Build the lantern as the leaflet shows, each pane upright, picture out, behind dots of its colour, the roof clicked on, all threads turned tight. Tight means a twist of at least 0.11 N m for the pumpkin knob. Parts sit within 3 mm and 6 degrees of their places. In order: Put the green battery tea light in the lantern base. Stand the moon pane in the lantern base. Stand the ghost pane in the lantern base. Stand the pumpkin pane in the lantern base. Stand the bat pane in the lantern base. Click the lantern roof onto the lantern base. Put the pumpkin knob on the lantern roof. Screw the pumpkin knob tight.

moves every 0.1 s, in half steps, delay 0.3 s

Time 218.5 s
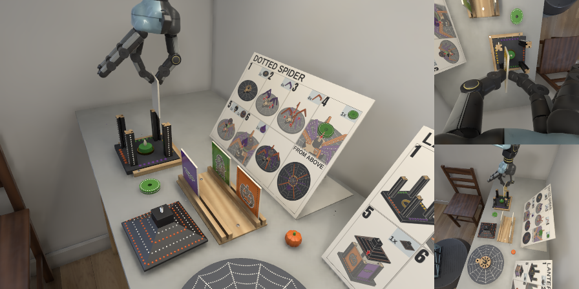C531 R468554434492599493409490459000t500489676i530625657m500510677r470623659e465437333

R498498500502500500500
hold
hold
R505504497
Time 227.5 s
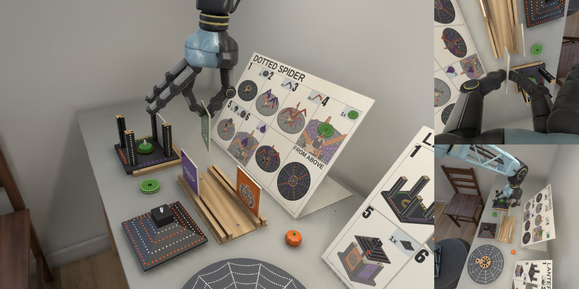C531 R500563408493600500402493482000t500489676i530625657m500510676r470624657e479432314

R399464565502572502500
R399464567502572500500
R401466565502572500500
R405472564502570500500
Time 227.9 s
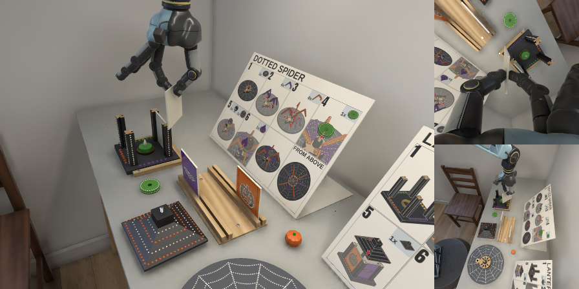C531 R480556422493600504406492534000t500489676i530625657m500510676r470624657e463426323

R420498550502558500500
R440524536502542500500
R467542521502524500500
R487540509502510500500
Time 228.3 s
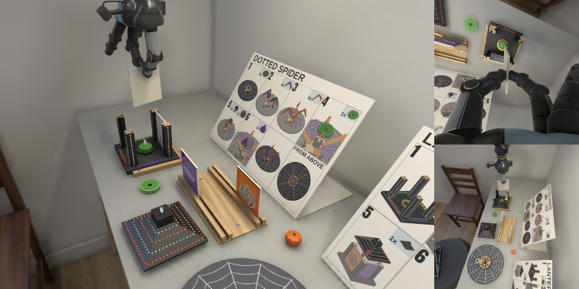C531 R457548437497600508439491579000t500489676i530625657m500510676r470624657e442422333

R498524500
R502508500
hold
hold
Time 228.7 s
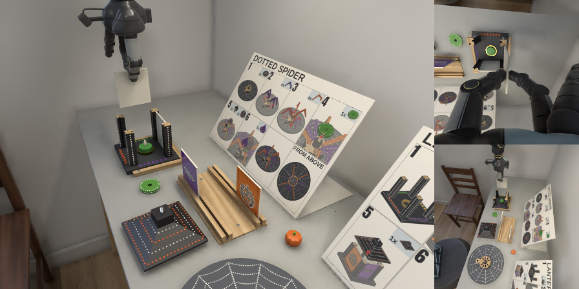C531 R451555441498600509452491587000t500489676i530625657m500510676r470624657e438425337

R502512500
R504522499
R504524499
R502514500
